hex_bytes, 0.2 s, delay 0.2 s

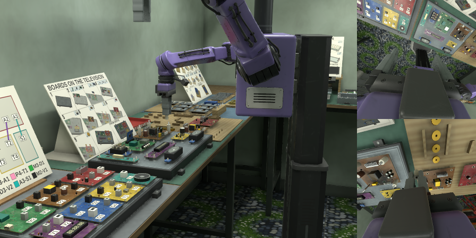R -47 368 1860, 0 100 -1, 33 1 94, 13. L -105 -13 1342, 0 100 0, 13 0 99, 94. Base. Camera 1275, 0 21 98, 100 -1 0

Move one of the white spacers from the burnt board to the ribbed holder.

8008078B5800800800FEB800800800800800800000800800800
